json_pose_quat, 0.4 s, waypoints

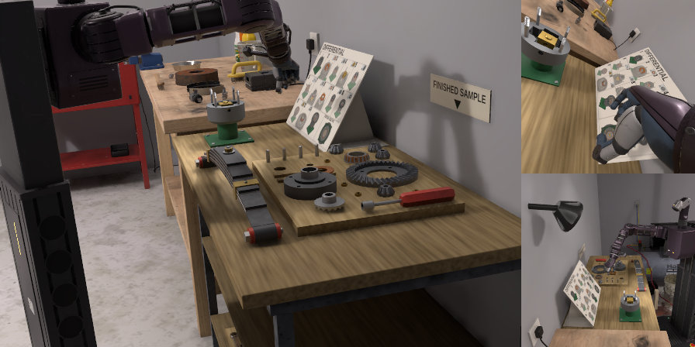R 602 -25 180, 1 1 -100, 78 62 2, 31, tips 13 10 91, 13 69 92, 5 36 63, -8 34 56, -18 33 51. Base. Camera -407 -1487 514, 50 81 -31, 83 -55 -7
{"arm": {"position": [0.602, -0.025, 0.180], "rotation": [0.003, 0.434, 0.901, 0.007], "gripper": 0.031, "thumb": [0.013, 0.010, 0.091], "index": [0.013, 0.069, 0.092], "middle": [0.005, 0.036, 0.063], "ring": [-0.008, 0.034, 0.056], "little": [-0.018, 0.033, 0.051]}, "base": [0.000, 0.000, 0.000]}

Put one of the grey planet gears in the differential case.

{"arm": {"position": [0.610, -0.051, 0.202], "rotation": [0.003, 0.481, 0.877, 0.006], "gripper": 0.030, "middle": [0.005, 0.036, 0.062], "ring": [-0.009, 0.034, 0.055], "little": [-0.017, 0.033, 0.050]}}
